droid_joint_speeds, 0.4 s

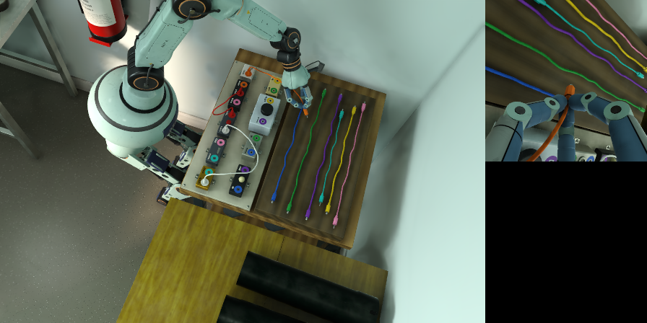R joints -24 9 113 -52 39 152, 490 98 933, 47 -27 -84, -8 -96 26, 1, tips 0 -8 146, 9 7 146, -5 3 145. Torso joints 158. Base. Camera 456 -778 2196, -7 43 -90, 95 31 8

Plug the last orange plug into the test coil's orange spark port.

[-0.01, -0.31, 0.05, 1.10, 0.24, -0.67, 1.00, 0.000, 0.000, 0.000, 0.000, 0.000, 0.000, 0.000, 0.000, 0.000, 0.000, 0.000, 0.000, 0.000]
